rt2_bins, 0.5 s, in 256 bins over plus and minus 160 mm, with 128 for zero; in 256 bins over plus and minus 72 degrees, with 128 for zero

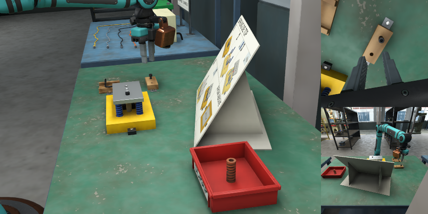R 742 -39 105, 0 -1 -100, 96 29 -1, 28. Camera 99 -1221 465, 46 80 -38, 85 -52 -6

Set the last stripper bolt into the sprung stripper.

0 133 135 106 128 128 142 190
